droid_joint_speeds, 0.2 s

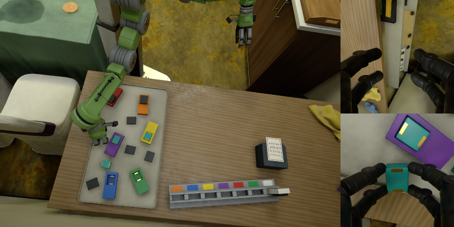R joints 83 -14 66 55 52 -137 21, 128 -613 64, 0 0 -100, 61 -79 0, 27, tips 18 -22 146, 18 22 146, -18 22 146, -18 -21 146. L joints -1 -25 84 61 59 -120 -20, 547 114 190, 37 -31 -88, -31 85 -43, 42, tips 19 29 147, 18 -29 147, -18 -28 147, -18 29 147. Torso joints 729. Base. Camera 440 -746 981, -7 38 -92, 90 42 10

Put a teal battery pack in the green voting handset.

[-0.45, 0.64, -0.44, -0.20, -0.02, 0.01, -1.22, 0.90, 0.000, 0.000, 0.000, 0.000, 0.000, 0.000, 0.000, 0.000, 0.000, 0.000, 0.000, 0.000, 0.00, -0.01, 0.00, 0.00, 0.00, 0.00, 0.00, 0.66, 0.000, 0.000, 0.000, 0.000, 0.000, 0.000, 0.000, 0.000, 0.000, 0.000, 0.000, 0.000, 0.000, 0.000, 0.000, 0.00]
